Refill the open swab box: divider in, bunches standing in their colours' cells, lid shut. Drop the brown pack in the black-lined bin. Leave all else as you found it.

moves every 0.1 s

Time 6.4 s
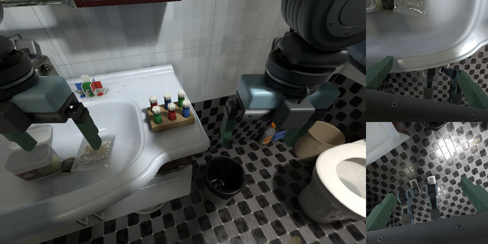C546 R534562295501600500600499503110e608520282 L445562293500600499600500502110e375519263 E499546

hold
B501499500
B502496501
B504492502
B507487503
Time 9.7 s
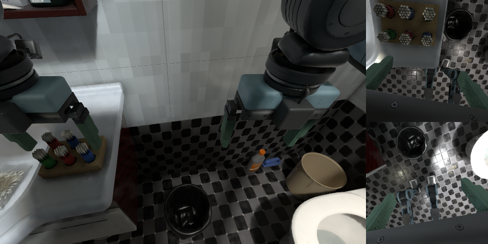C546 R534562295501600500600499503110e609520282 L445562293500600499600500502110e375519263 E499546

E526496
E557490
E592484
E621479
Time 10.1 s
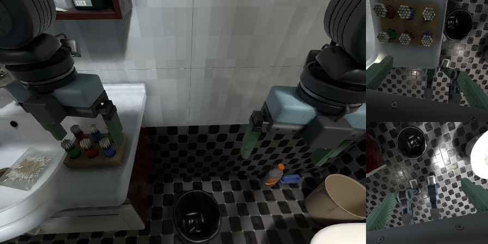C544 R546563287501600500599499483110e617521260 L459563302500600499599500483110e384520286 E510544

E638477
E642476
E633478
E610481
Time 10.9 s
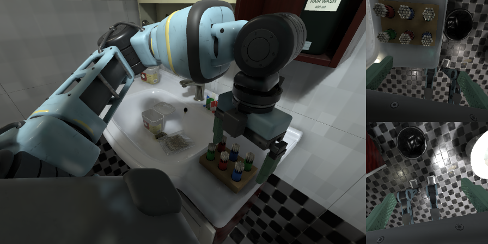C536 R574566231501600499553499415110e600524160 L527566307499600500552500415110e466523352 E559536

hold
hold
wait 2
L501501514501500498500
L501502530503500496500
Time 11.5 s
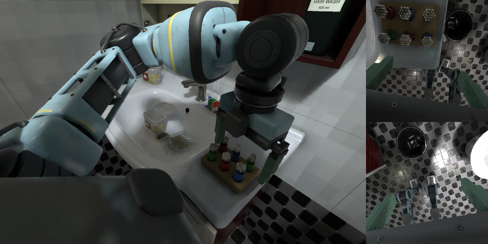C536 R574566231501600499552499414110e599524159 L528566308500600500551500414110e466523353 E559536

L501503543504499494500
L502504548504499493500
L503504551505500493500
L503503552505500493500e473509502
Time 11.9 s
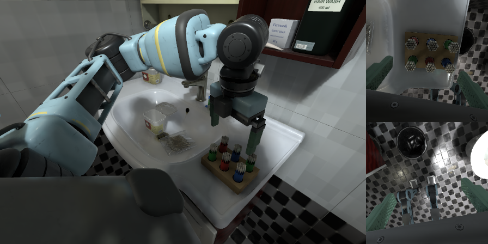C536 R574566230501600499552499414110e599524159 L529568328510599506552500414110e454529355 E559536

L502503552505499492500
L502503551505499492500
L502504551505499493500
L503503552505499493500
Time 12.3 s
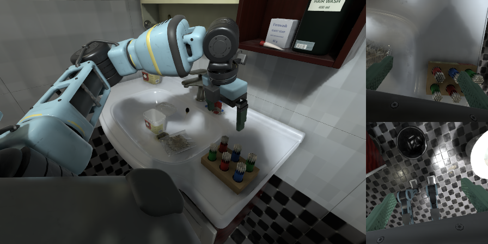C536 R574566230501600500552499414110e599524159 L530569351521597513553500415110e444533355 E559536

L502503551505499493500
L502503551506499492500
L502503552506499492500e490505499
L502503552505500492500e493503499
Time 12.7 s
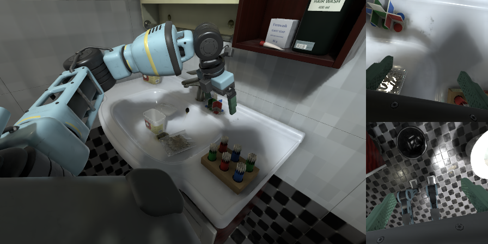C536 R574566231501600499552499414110e599524159 L531571373531593521554501416110e439537355 E559536

L503502550505500493500e495502499
L503502547505499493500
L502501539504499494500
L501502530503499495500
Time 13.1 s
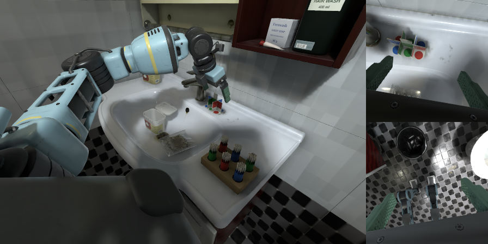C536 R573566230501600499552499414110e599524159 L532571393540588526554501416110e438538355 E559536

L501501516
L501500505
L501499500
hold
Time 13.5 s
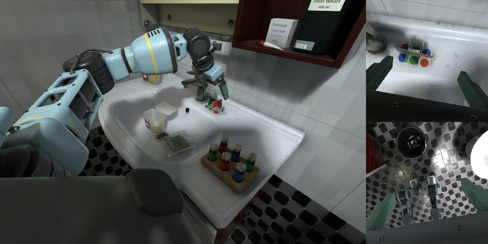C536 R574566230501600499552499414110e599524159 L532572398542587528555500416110e438538355 E559536

hold
hold
hold
L501499499
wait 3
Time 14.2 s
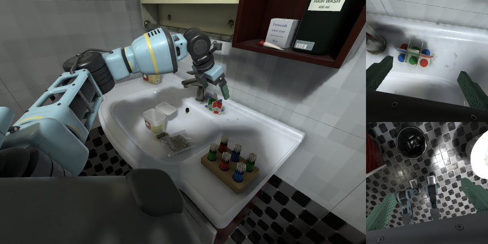C536 R574566230501600499552499414110e599524159 L532571397542587528555500416110e438538355 E559536

L501507514500501500460
L502514527500501500460
L504519526500500500460
L506519518500500500460
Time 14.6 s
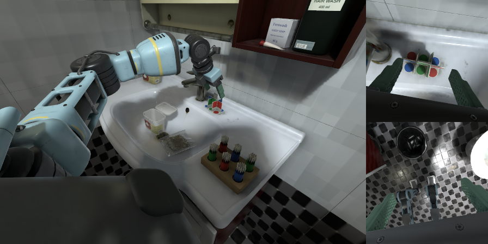C536 R573566230501600499552499414110e599524159 L534578406542587527554500416071e442539356 E559536

L507516510500500500463
L505512506
L503507503
hold
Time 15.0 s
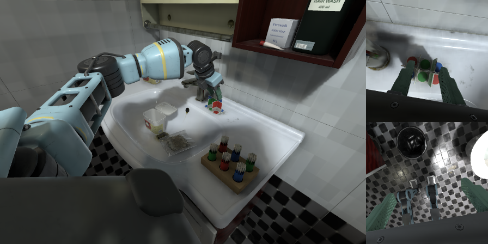C536 R574566230501600499552499414110e599524159 L535582409542587527554500416042e445540356 E559536

hold
hold
L500500500500500500480
hold
hold
